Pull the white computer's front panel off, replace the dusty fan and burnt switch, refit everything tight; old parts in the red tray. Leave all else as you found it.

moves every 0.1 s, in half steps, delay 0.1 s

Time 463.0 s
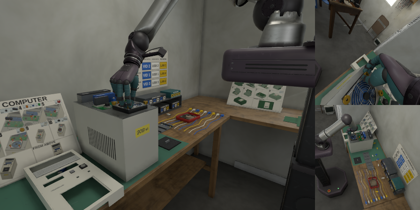C515 R474540393500600500447500415008t515533625i523554625m506558624r490543556l478542551e535416436

R502500500500626500500e552564596
R502500500502622500500
R502498500502624500500
R500498500502632502500e465596541
R498498500501640504500
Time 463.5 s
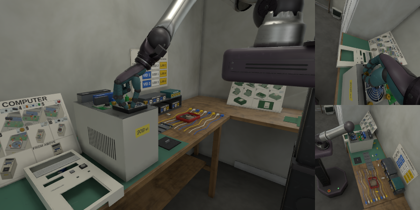C515 R473540393501600500401501485008t515535624i523556625m506559624r490543556l478542551e539430451

R498498502501648504500t500513496i500498500e398572466
R498498502502650502500
R498498502502652502500e388562430
R500498502504654501500
R500498502504654501500
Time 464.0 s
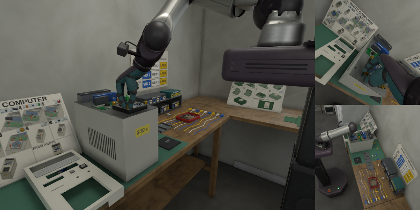C515 R472540393500600499435501576008t515534624i524555625m506558624r490543556l478542551e520442442

R502498502502654498500
R502500502502654498500e442528435
R504500503502654498500e456510440
R504498503502654500500e467494446
R504498503502654500500e481500468
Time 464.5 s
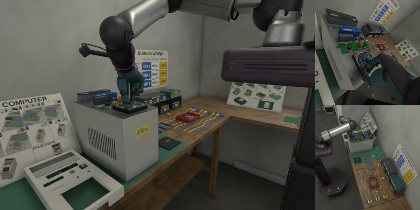C515 R472540394500600500533500594008t516534625i524555625m506558624r490543556l478542551e509447430

R504498503500654502500
R504500503500654502500
R504500503498654502500
R504500501498654500500
R504500501498650500500e546530575
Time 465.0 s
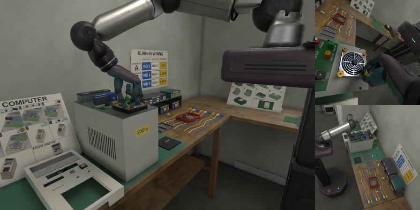C515 R473540394499600501598501519008t516533625i524555625m506557624r490543556l478542551e511450434

R504500501498636500500
R504500501500616502500t499515495m499491496
R502498500500578502500i499495498
hold
R500500500498518502500
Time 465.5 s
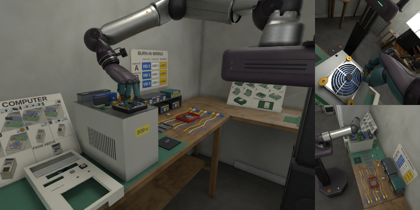C515 R474540394500600501582500443007t514534625i523553624m506558624r490543556l478542551e519452445

Rt501515495i499499499
R500500500
hold
Rt500511497i500499500m500493497
Rt500504499i500499500m500497499
